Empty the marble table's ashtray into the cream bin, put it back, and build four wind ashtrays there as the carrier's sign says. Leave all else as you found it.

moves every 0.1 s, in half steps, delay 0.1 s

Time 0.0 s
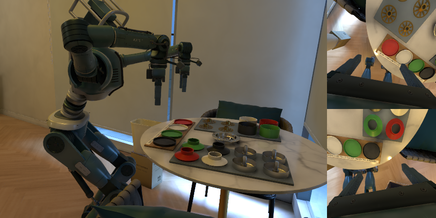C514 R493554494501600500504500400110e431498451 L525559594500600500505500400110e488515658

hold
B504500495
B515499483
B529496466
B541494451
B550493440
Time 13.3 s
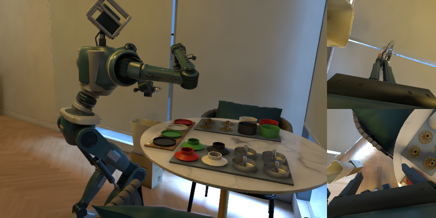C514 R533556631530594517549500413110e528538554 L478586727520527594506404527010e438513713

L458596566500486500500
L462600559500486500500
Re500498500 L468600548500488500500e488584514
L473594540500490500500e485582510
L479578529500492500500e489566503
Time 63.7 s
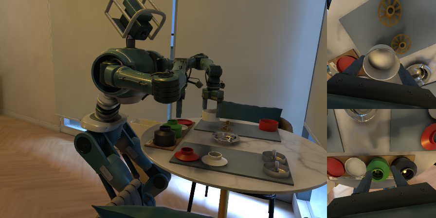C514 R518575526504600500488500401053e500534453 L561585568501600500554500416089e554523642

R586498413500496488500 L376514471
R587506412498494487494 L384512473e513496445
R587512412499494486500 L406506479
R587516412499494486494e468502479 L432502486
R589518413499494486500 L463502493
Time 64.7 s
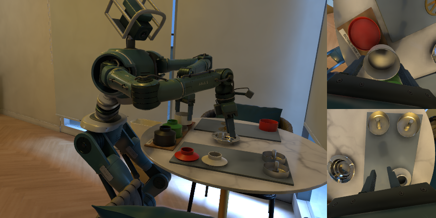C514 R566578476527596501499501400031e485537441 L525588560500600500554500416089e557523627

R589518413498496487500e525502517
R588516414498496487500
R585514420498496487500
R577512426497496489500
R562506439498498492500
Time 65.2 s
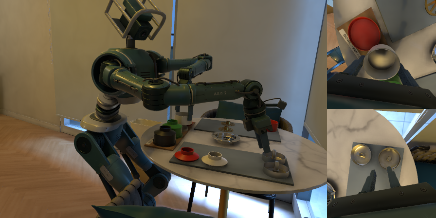C514 R589583453536593502503501400031e492539447 L525588560500600500554500416089e557523627

R547500458499500495500
R527500481498500496500
R511500497
hold
hold
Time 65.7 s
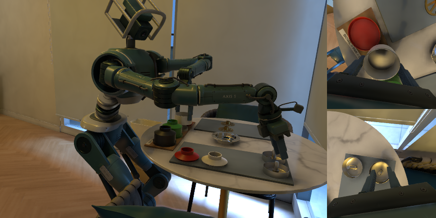C514 R597584445539592502504500400031e501539454 L525588560500600500554500416089e557523627

hold
hold
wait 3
R499506506 L484502491
R498510512 L469508482
R496514511 L467514481
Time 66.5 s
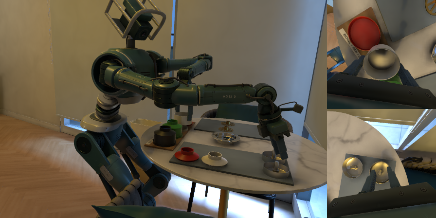C514 R597584446539592501504500400031e500539454 L524589560500600500554500416089e557523626

R496518511 L477518487
R498532508 L488522493
R499542502 L497522498
R500540500 L500518500
R500528500501500498477 L502514501500500500511
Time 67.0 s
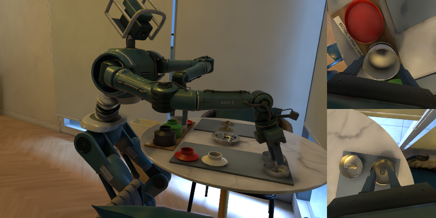C514 R596590448539592501504500400031e499543453 L519593557500600500554500416089e558526619

R500514500 L500510500
L500502500
R500502500
hold
hold
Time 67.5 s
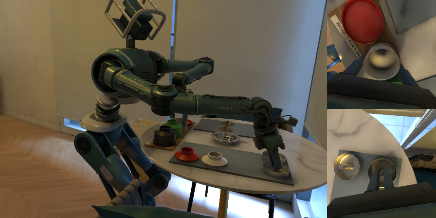C514 R596595448540592502504500400013e499545453 L519596557500600500554500416092e558527619

hold
hold
L500496500
L500478500
R499498502 L504456500500500500489
R497476505499498502500 L524436502
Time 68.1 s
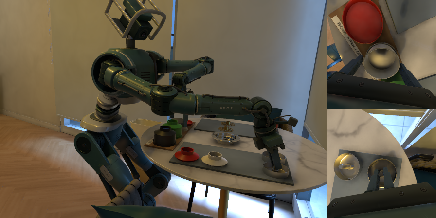C514 R596595448540592502504500400013e499545453 L519594557500600500554500416100e558526619

R493452512500496500500e494474487 L548428504500500500472
R477434540500496500500 L578448508
R458432570502494501500 L605476509500500500470
R442446594502492501500 L619498510
R432462607502490501500 L621508509500500500481
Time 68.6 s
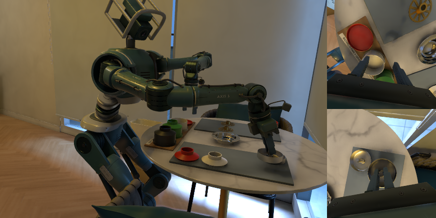C514 R591583457539592502507500400013e494540448 L535580558500600500554500416063e556520630

R429476612502490501500 L620516511e497512521
R428484613502488501500 L619522510e500512509
R427492615502488501500 L611526508e502512497
R428496613502488501500 L600526506
R427500615502488501500e507498504 L579522506
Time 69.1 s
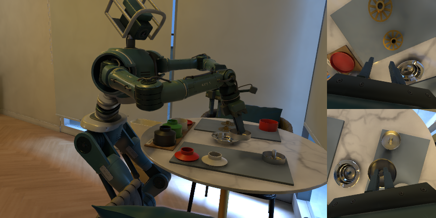C514 R572576486539592506516499401013e487539443 L567584561499600500554501416044e556524635

R427502615502488501500e516494509 L559518506
R427502615501488503500e529500519 L531512502
R427502615501490503500 L510504499
R427504615502490501500
R427506612502488501500
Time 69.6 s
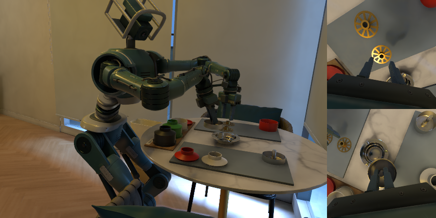C514 R555576513538592510526499403013e493539447 L581588563499600500554500416044e556526633

R428506611502488501500
R429506609500490500500
R432506607500492500500e566498579
R437504598500492500500
R448502579
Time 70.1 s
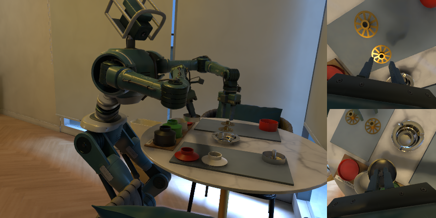C514 R535578543537592513534500406013e509540464 L580588563500600500554500416044e556526633

R463500557501496503500
R480500530
R494500510
hold
hold
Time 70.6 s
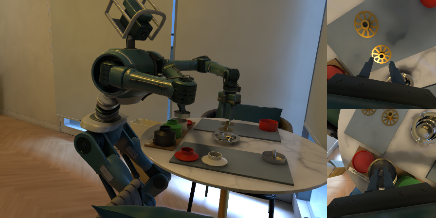C514 R525579559536592515538500407013e516541477 L580588563500600500554500416044e556526633

R490502494
R478506490 L500504500
R475512491 L500520500
R482516495 L500536500
R490518497 L500548500
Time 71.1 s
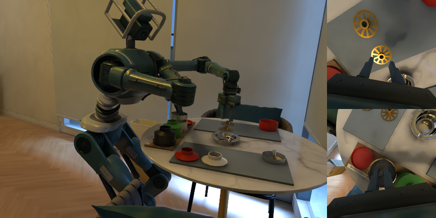C514 R521581557536592515538500407013e516542476 L580591563500600500554500416044e556527633

R497522498 L500548500
R500530500 L500538500
R500536500 L500526500500500500474
R498536499 L500514500
R498532499
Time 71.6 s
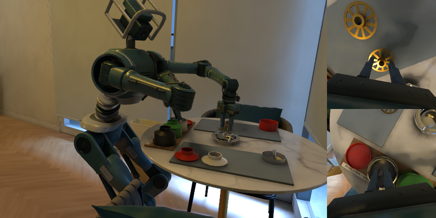C514 R521589557536592515538500407013e515546475 L580601563500600500554500416038e557532632

R500522500
R500514500500500500513
R500506500
hold
hold
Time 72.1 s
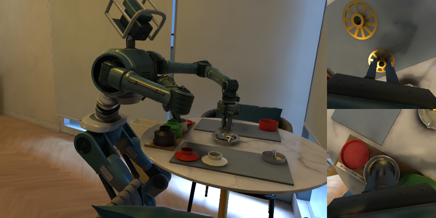C514 R521593557536592515538500407026e514549474 L580601563500600500554500416023e557533632

L500496500
L497482501
R500496500 L491466500
R500474500 L472454500
R502448497500500500508 L449448501
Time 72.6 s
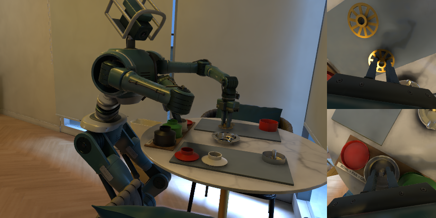C514 R521592557536592515538500407026e514549474 L579596563500600500554500416023e557531633

R507422476500504504500 L424452500
R515412449497508510517 L408464500e496476511
R525424415498512512500 L402476499e497480510
R532448392498512512527 L401482501e498484503
R535472377497512514500 L399488500e499488493
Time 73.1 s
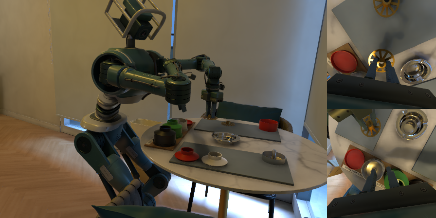C514 R524573543530595512532501405033e510538466 L557586562500600500554500416023e555524637

R537488374496514516525 L399490500
R536502373496514516500 L408494500
R536510373496514516512 L419496500
R536516373496514516500 L436498498
R536522373494514515500 L454500499
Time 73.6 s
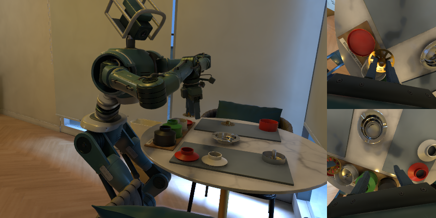C514 R534571509517598506520502402068e489537444 L532584562500600500554500416023e556522633

R536528373495514513500 L475500500
R535532375495514513500
R532536383496512511500
R531538393497510510500e485500494
R524536413495508509500
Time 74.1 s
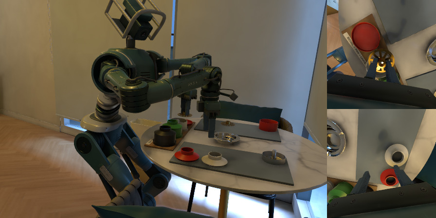C514 R543579476504600502508502400068e477539438 L527584562500600500554500416023e556522631

R519528439495506504500
R511518469 L499500502
hold
R500500500500500500500
hold
hold
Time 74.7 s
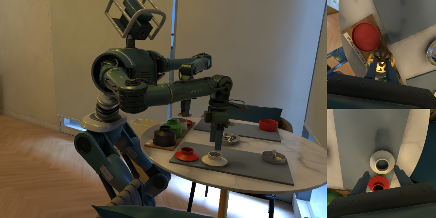C514 R546584464501600500504500400068e476540437 L527584562500600500554500416023e556522631

hold
hold
L499498497
hold
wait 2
R504514498 L483502490
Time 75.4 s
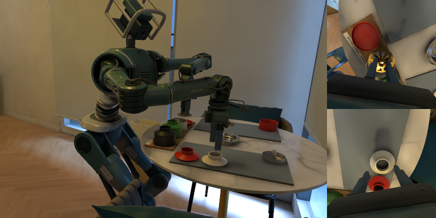C514 R546584464501600500504500400068e476540437 L527584562500600500554500416023e556522630

R506530494 L465506480
R503542495 L462508478
R501542498 L469510482
R500532500 L477512487
R500520500500500500468 L486514492
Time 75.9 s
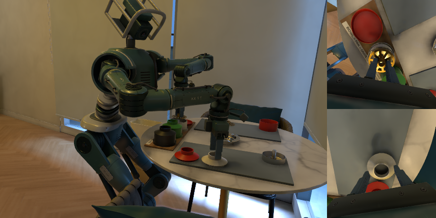C514 R547593464501600500504500400068e476542438 L520586557500600500554500416023e557522622

R500510500 L493518496
L498522499
L500532500
L500538500
L500530500
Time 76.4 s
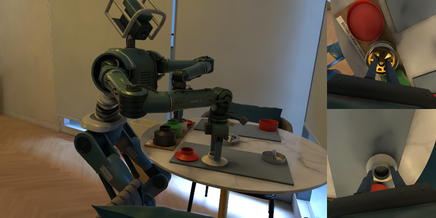C514 R547595464500600500504500400046e476544438 L518592557500600500554500416023e558526619

R500498500 L500518500500500500513
R499484502
R500464509
R497448526
R492442546 L500496500
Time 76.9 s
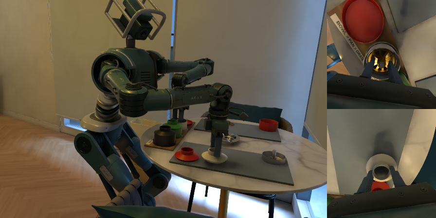C514 R547590465501600500504500400046e476542438 L518596556500600500554500416036e558529619

R484446569 L500474500e499478502
R481454586e528482511 L502448501500500500505e498462508
R480464592 L512420502501504498500
R480472597 L529406505502506497511
R479478598 L567422508502508492500
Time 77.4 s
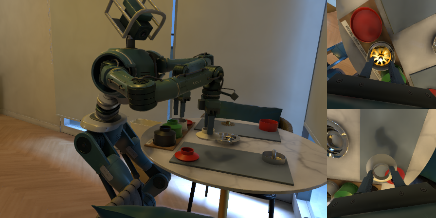C514 R543578483501600500504500400046e482538440 L519585557501600500553500415041e557522620

R479482601 L603450513503512490515
R479486601e552478534 L625478516503514490500
R479490598501500503500e551468536 L630494514504516489517
R477494597e555482545 L632504515503516486500
R478496600e557492553 L632510515503516486518
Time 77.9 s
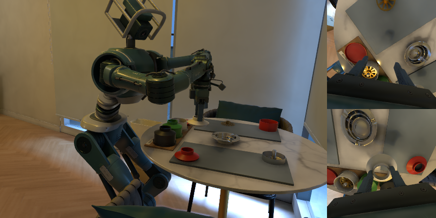C514 R536573513500600500504500400046e496534449 L550573561510599503542498409077e555517632

R478502600 L631516517503518486500
R479502601 L632516515504518484518
R479508601 L632520515504518484500
R480512597 L632520515504518484500
R480516588 L632520515503518486500e504506484
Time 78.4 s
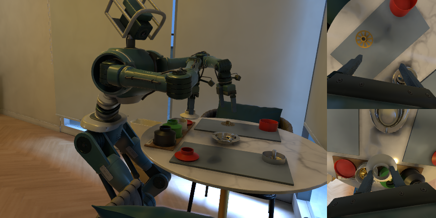C514 R530575540500600500504500400046e511533466 L585577565523597504526498404104e555520636

R484518576 L631520512503516486500e506508478
R488518558 L631518512503516486500
R491516541 L628520513503516486500
R494510522 L625516511502514488500
L614512510502512488500
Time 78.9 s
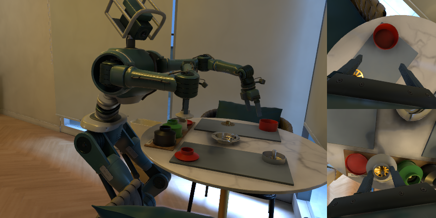C514 R527579557500600500504500400046e519536482 L620582570534594503512499401104e557524630

L593508507501510489500
L569506505501508494500
R500500500 L537504500500504496500
hold
L501500498
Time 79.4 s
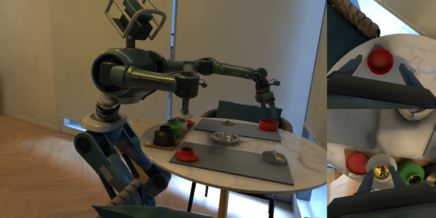C514 R527579557500600500504500400046e519536482 L638583572539592501505500400104e558528617

hold
R497500501 L500504500
R482502499 L501518498
R465506496 L501536498
R465512496 L500548500
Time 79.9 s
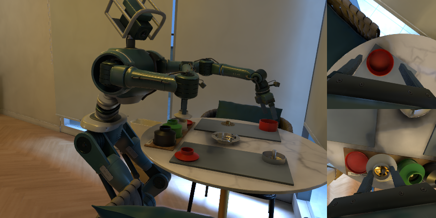C514 R524580557500600500504500400046e519536482 L638586572539592502505500400104e558529617

R473516499 L502550501
R484518500 L500540500
R496522500 L500526500500500500479
R500524500 L500512500
R500524500
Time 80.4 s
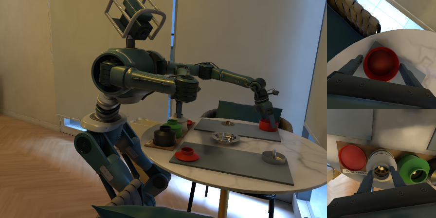C514 R519585557500600500504500400046e518539481 L638596572539592502505500400098e558534616

R500522500
R500526500
R498526499
R498520499e499500497
R498504499e500496500
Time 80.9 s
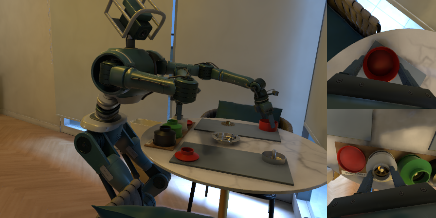C514 R519586557501600500504500400046e518540481 L638596572539592502505500400089e558535616

R500488500e501492498
R500484500 L500500500
hold
hold
hold
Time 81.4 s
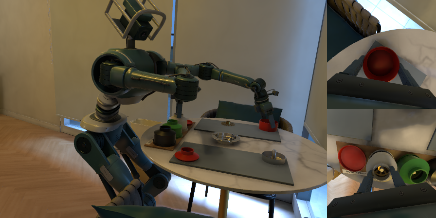C514 R519584557500600500504500400046e518538481 L638596572539592502505500400089e558535616

R500504500 L490478501500496500500
R500510500500500500518 L473458503500492500500
L439456509500486500500
L410466513500482500500
L387478516502476501500
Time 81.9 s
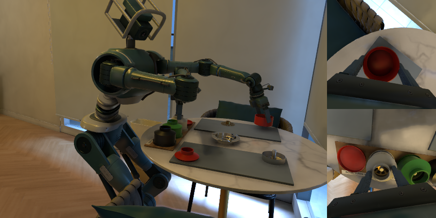C514 R519586557500600500504500400056e518539481 L632589573539592504511500401089e558530623

R500498500 L373488517501470503500
R501478498 L367494519499468502500
R506454494498500499495 L366498521499468502500
R531450469500502496500 L365502520501466503500e491490527
R563460442499504493490 L367504519502464501500e495490513
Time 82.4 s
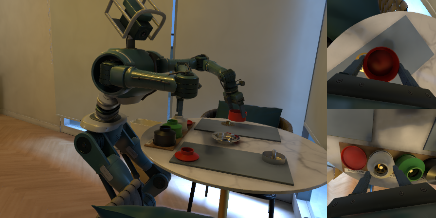C514 R521579556501600500504500400059e519536481 L595586578537592515539499408089e554524640

R583478419499504493500 L366506518502464501500e498496508
R593494410499504490493 L365506520501464503500e500500500
R596506408500506488500 L365506520501466503500
R596510408500506488494 L366508518501468503500
R595512407498506487500 L371506516501470503500e507486463
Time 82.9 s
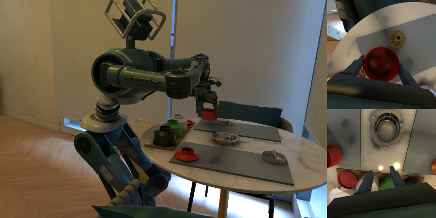C514 R544576533509600500499500400041e511533465 L559587583530592526566499425089e554523642

R594514408498506487493 L376506515502474501500e511478456
R596516408499506486500 L396504512502480501500e510474455
R596518408499506486500 L422504511501484503500e505476459
R596518408498506487500 L453502506e503484474
R595516409498506487500
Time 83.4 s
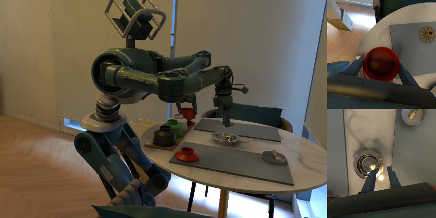C514 R570579508520598498494500400032e504535457 L532588586524592531579500439089e556518631

R595516409499506486500
R595514409499506486500
R594510411498506487500
R589508417499504490500e530494536
R574506431498504492500
